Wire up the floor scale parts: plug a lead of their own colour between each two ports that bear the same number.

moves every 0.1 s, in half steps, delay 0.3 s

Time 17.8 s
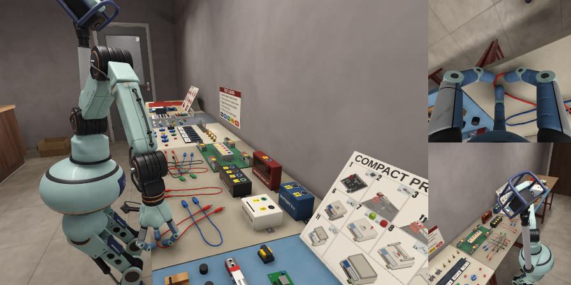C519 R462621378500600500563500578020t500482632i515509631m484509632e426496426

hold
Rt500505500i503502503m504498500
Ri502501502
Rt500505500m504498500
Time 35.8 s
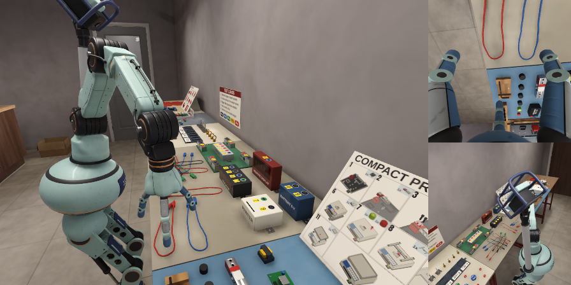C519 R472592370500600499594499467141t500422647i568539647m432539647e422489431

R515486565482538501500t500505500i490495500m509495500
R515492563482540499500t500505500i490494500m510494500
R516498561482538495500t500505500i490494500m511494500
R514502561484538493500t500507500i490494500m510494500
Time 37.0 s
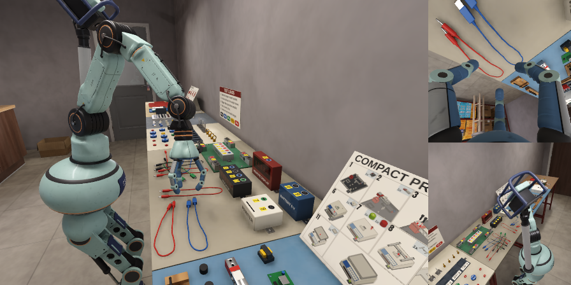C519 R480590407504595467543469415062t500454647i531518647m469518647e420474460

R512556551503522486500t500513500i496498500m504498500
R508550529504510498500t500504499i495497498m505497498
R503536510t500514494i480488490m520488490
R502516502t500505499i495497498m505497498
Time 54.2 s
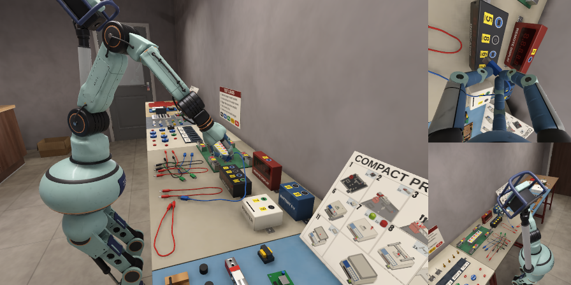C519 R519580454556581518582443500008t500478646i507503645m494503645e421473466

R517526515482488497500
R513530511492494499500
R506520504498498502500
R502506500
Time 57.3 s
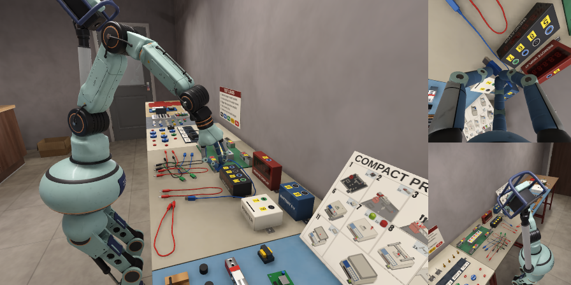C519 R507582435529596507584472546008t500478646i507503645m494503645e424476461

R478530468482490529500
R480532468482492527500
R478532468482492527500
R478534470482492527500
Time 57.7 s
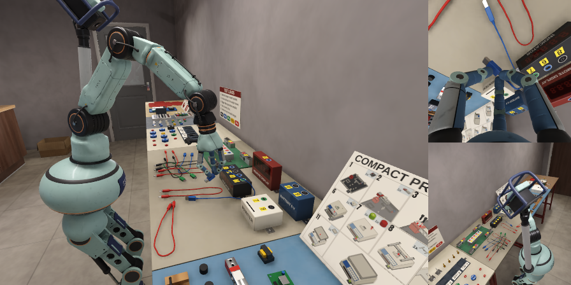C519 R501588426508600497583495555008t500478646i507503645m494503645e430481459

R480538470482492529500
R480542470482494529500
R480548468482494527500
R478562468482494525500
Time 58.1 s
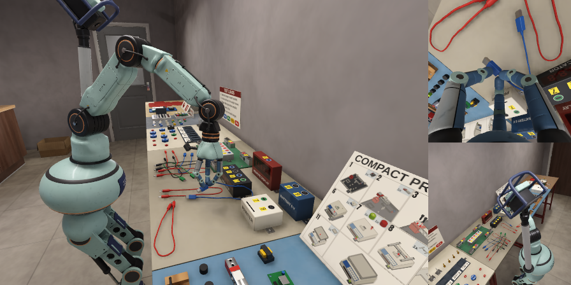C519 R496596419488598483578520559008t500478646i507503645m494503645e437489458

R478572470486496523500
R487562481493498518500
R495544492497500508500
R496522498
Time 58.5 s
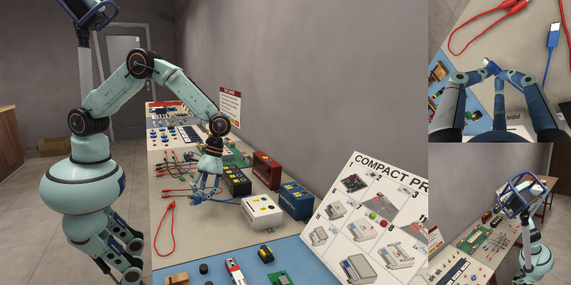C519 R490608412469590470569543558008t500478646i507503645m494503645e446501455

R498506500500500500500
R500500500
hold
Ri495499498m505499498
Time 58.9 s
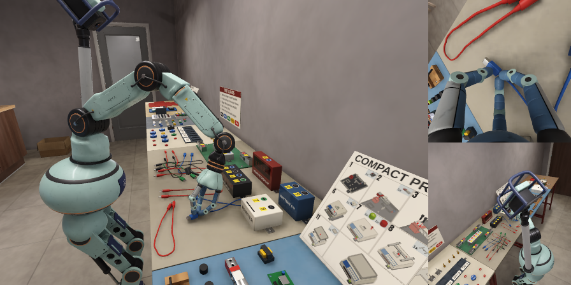C519 R489616409464588468566548557008t500478646i507503645m494503645e449506454

Ri498500499m502500499
Rt500499500i501501500m499501500
Rt500496500i503502500m497502500
Rt500494500i505503500m495503500
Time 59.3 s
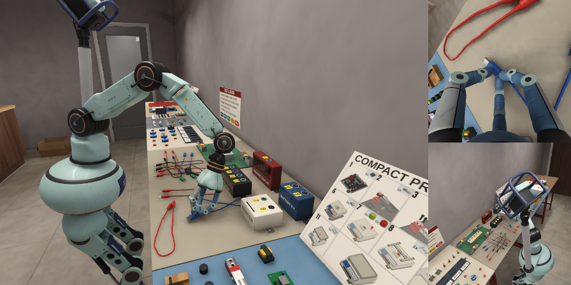C519 R489616409464588468566548558008t500478646i507503645m494503645e449506454

Rt500497500i511507501m487507501
Rt500502500i510506501m488507501
Ri508505501
hold
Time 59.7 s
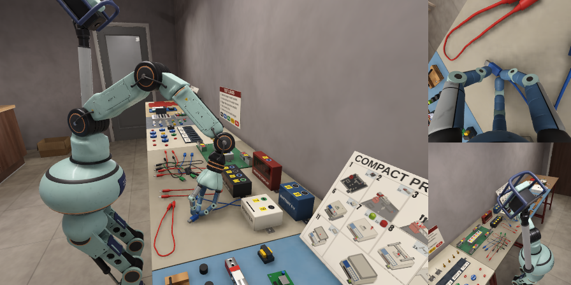C519 R489616409464588468566548558017t500473646i511506645m491505645e449506454

Rm498502501
hold
R500498500
R502494502500500502500
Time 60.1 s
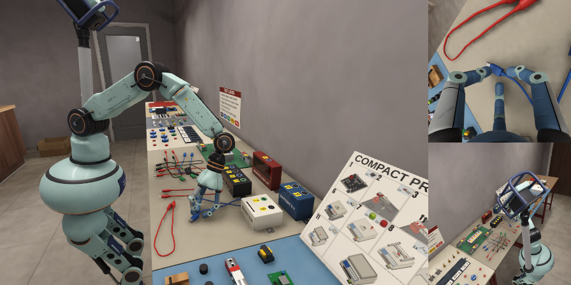C519 R489616409464588468566548558031t500476646i520511646m480512646e449506454

R508490507491500509500
R517488513485500517500
R521486518482500521500
R521486518480500523500
R519488515480500523500
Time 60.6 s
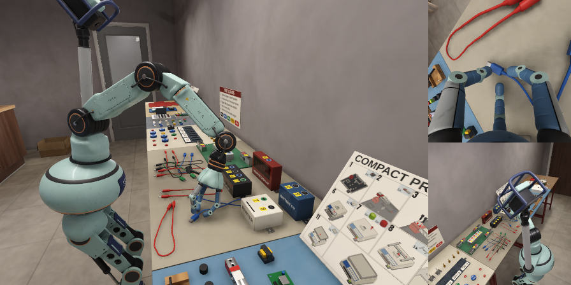C519 R490614410460585465564553556031t500476646i520511646m479512647e451509456

R519488515480500523500
R519488515480500523500
R519490515482500521500
R511494511489500511500
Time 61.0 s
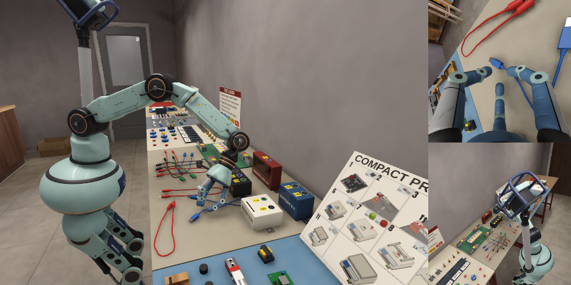C519 R494610414447571454553571547031t500476646i520512646m479512647e457521461

R504498502496500504500
hold
hold
hold
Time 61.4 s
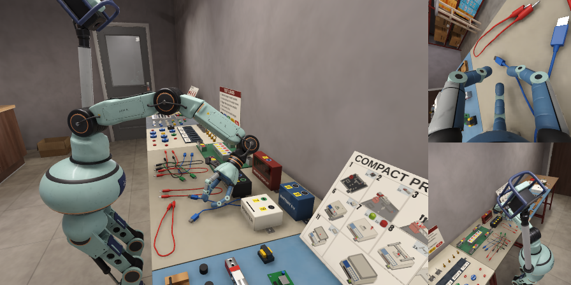C519 R497608416439559447545581539031t500476646i520512646m479512647e460529464

R494492498508498497500t500497500i503502501m497501500
R490486495519496493500
R486486493529494488500
R483490489538492481500i501501500m499501500
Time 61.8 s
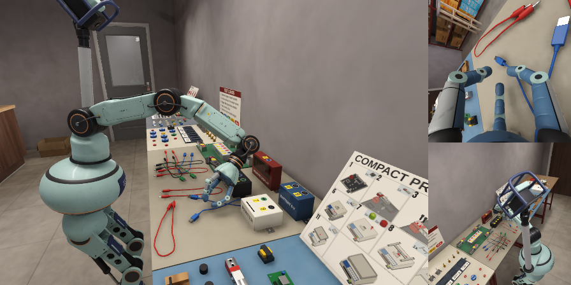C519 R496608416440561448545579541032t500475646i521512646m479512647e460527463

R483490489540490475500
R483490489538490473500
R483494489536492471500
R481496489533492466500
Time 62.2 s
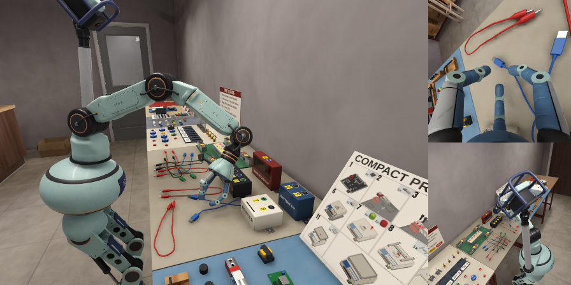C519 R494606414452579463551560562037t500473646i523513647m477513647e452511459

R479498486529492462500
R477500486525494462500
R481506489516496469500
R486512493507498480500
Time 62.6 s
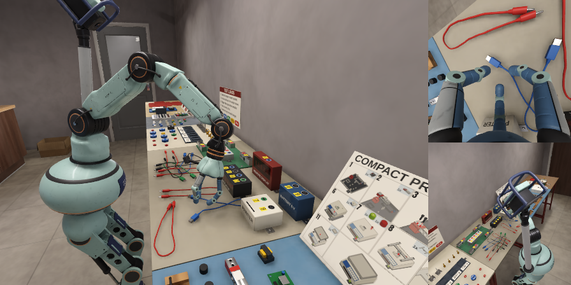C519 R490605412477596482557528577038t500473646i523514647m477514647e441495453

R492510495
R498502498502500498500
hold
hold
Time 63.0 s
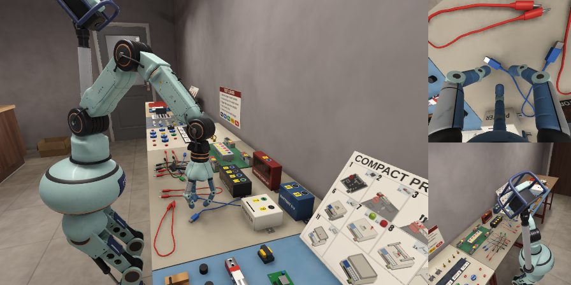C519 R487607411493599489559513580038t500473646i523514647m477514647e435489451

hold
Rt500489500i495497500m505497500
hold
Rt500492500
hold
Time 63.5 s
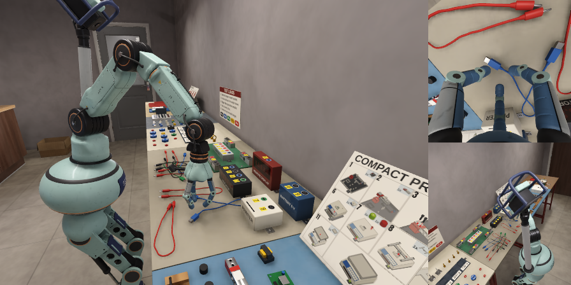C519 R488607411493599490559512580038t500471647i522513647m477513647e435489451

hold
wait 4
R500514498
R500528498500502500500
R500532498
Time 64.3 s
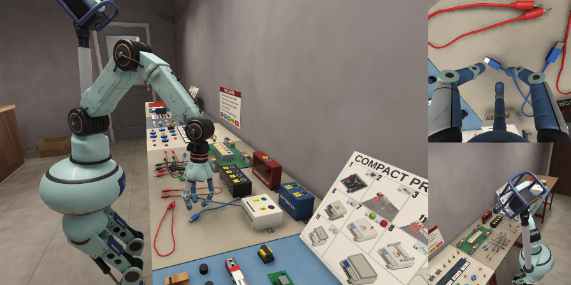C519 R488607411493599490559512580037t500463647i518511647m482511647e435489451

R500530498
R500524498
R500520500
R498514500
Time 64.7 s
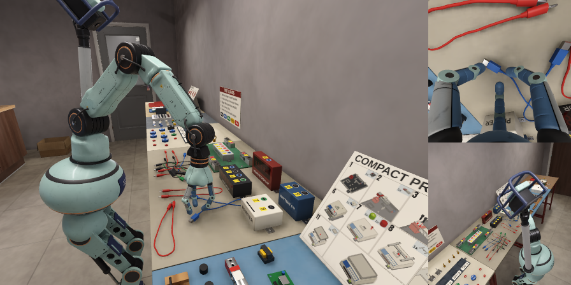C519 R488613410492599490560512579037t500463647i518511647m482511647e437492449

R500510500
R500506500
hold
hold
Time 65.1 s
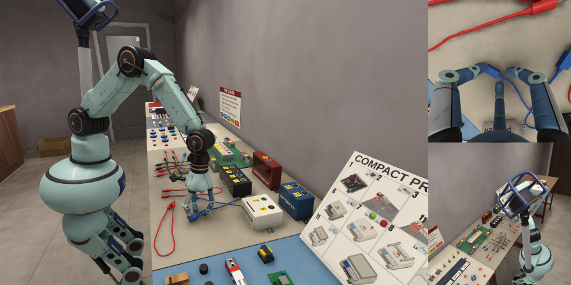C519 R487617410493599490560512579037t500463647i518511647m482511647e439494448

hold
R500494500t500508500i508504500m492504500
R500486500t500510500
R500474500t500507500
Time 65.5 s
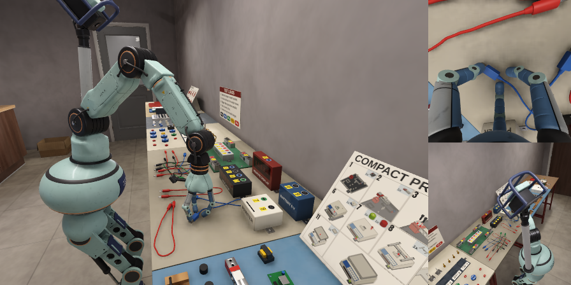C519 R487617410493599490560512579037t500462647i518511647m482511647e439494448

R500464500t500502500
R500462500t500499500m499501500
R500466500
R500480500
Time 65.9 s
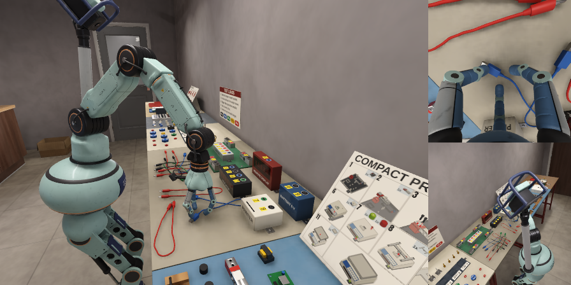C519 R488613410493599490560512579042t500471647i525514647m474514647e437491449

hold
hold
hold
hold
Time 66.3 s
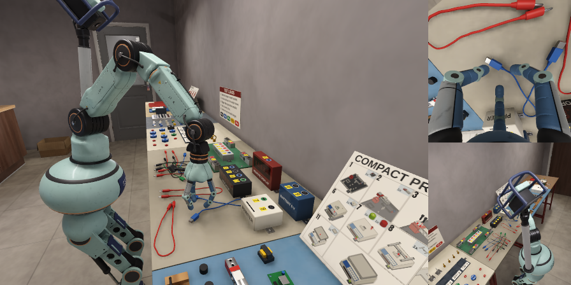C519 R487607410493599490560512579044t500470647i526515647m474515647e435489450

Rt500492500i492496500m508495500
hold
hold
hold
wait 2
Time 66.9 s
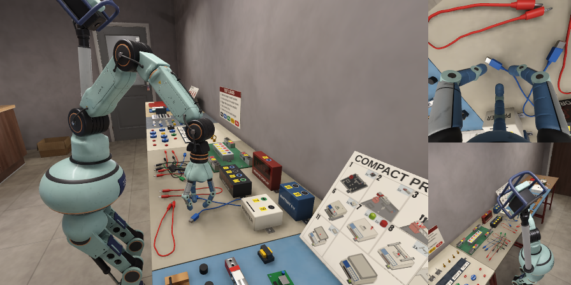C519 R488607410493599490560512579039t500463647i520512647m480511647e435489450

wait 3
R500514500
R500526500
R500532500
R498532500
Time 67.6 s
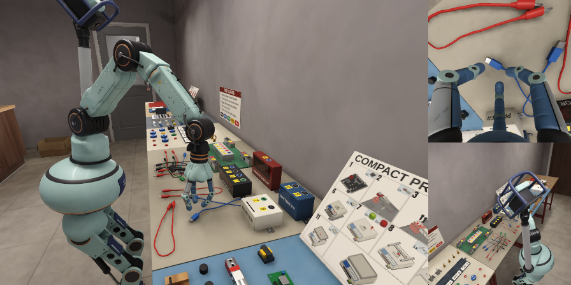C519 R488608410493599490560512579037t500462647i518511647m482510647e435490450

R500526500
R500518500
R500514500
R500510500
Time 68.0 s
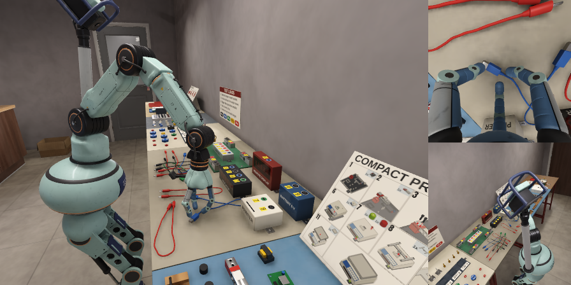C519 R488615410493599490560512579037t500462647i518511647m482510647e438493449

R500506500
hold
hold
hold
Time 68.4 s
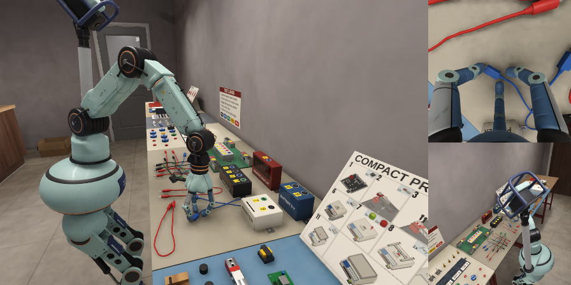C519 R488617410493599490560512579037t500462647i518511647m482510647e439494448

R500494500t500509500i508504500m492505500
R500486500t500511500
R500472500t500507500
R500462500t500501500
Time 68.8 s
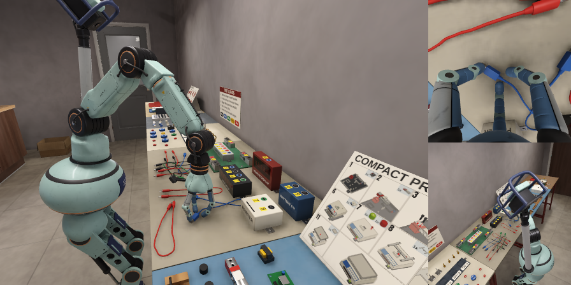C519 R487617410493599490560512579038t500464647i520511647m480511647e439494448

R500462500
R500468498
R500482500
R500494500
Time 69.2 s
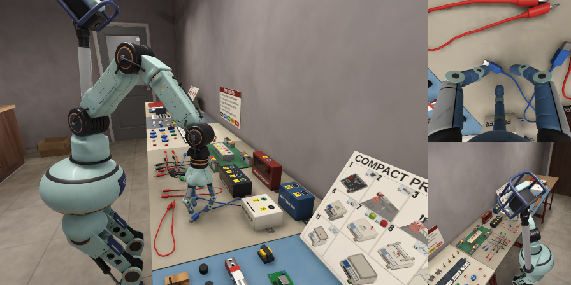C519 R488610410493599490560512579043t500471647i526515647m474515647e436490450

hold
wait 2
Rt500492500i492496500m508495500
hold
hold
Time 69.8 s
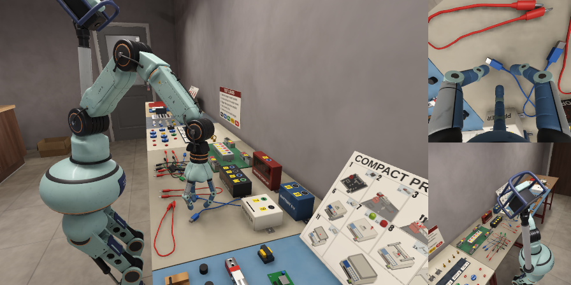C519 R487607410493599490560512579044t500470647i526515647m474515647e435489450

hold
hold
hold
hold
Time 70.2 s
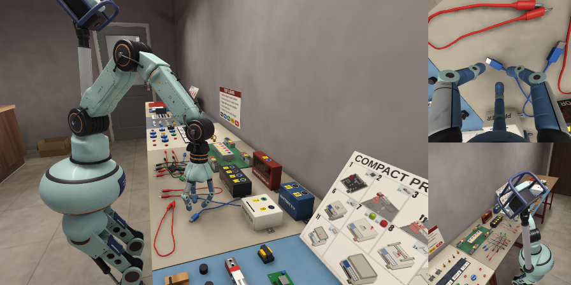C519 R487607410493599490560512579037t500462647i518511647m482510647e435489450

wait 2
R500512500
R500526502500498500500
R500532502500496500500
R498532502500496500500
R498526500
R500518500
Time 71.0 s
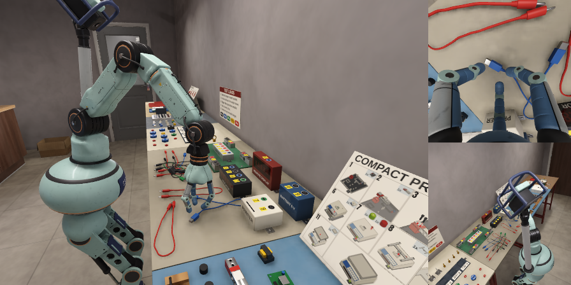C519 R487611410493599490559512580037t500462647i518511647m482510647e437491449

R500514500
R500510500
R500506500
hold
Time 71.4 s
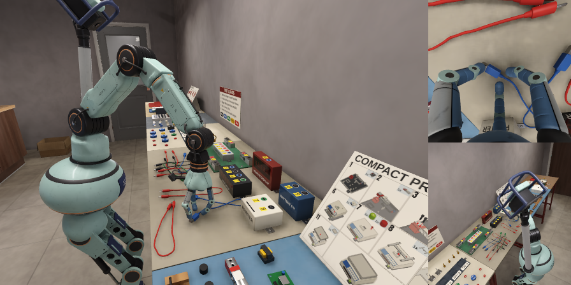C519 R487616410493599490558512581037t500462647i518511647m482510647e438494449

hold
hold
R500494500t500509500i508504500m492505500
R500486500t500511500
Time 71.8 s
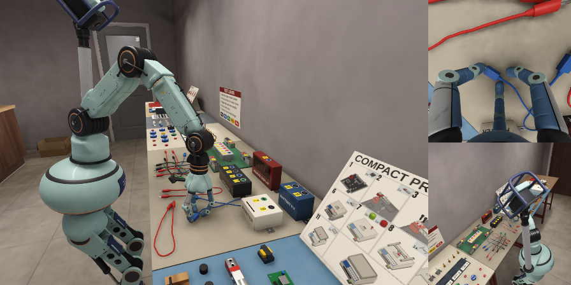C519 R487617410493599490558512581037t500462647i518511647m482510647e439494448

R500472500t500507500
R500462500t500501500
R500462500
R500468500
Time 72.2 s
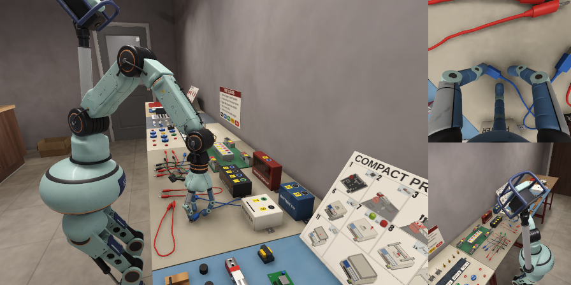C519 R487615410493599490558512581040t500471647i524514647m476514647e437492449

R500482498
hold
hold
hold
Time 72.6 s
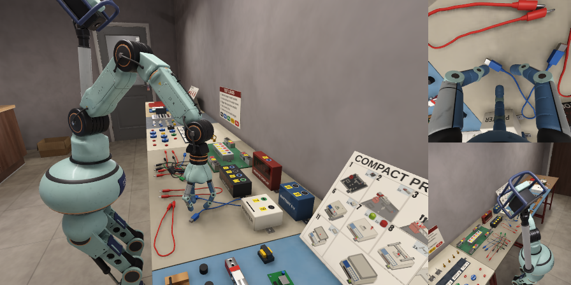C519 R487607410493599490558512580043t500471647i526515647m474515647e435489450

hold
Rt500492500i492496500m508495500
hold
hold
hold
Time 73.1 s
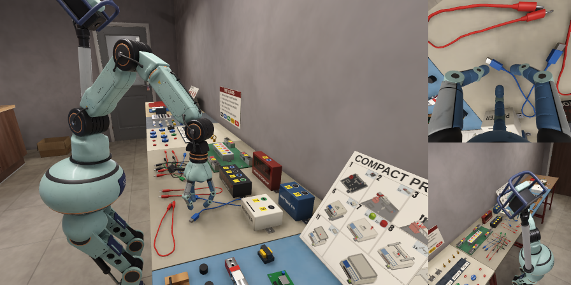C519 R487607410493599490558512581043t500469647i525514647m475514647e435489450

hold
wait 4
R500512502
R500526502
R500532500
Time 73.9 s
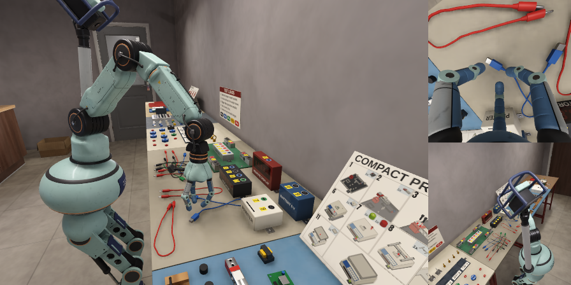C519 R487607410493599490558512581037t500463647i518511647m482510647e435489450

R500532500
R500526500
R500518500
R500514500
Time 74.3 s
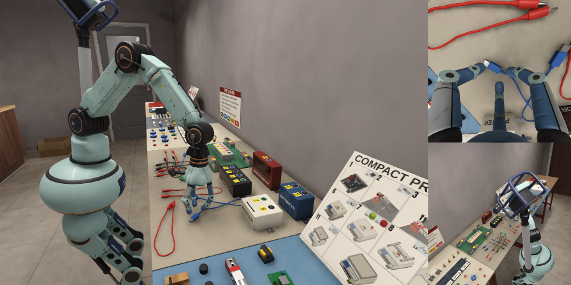C519 R487613410493599490558512581037t500463647i518511647m482510647e437492449

R500510500
R500506500
hold
R500500500500498500500
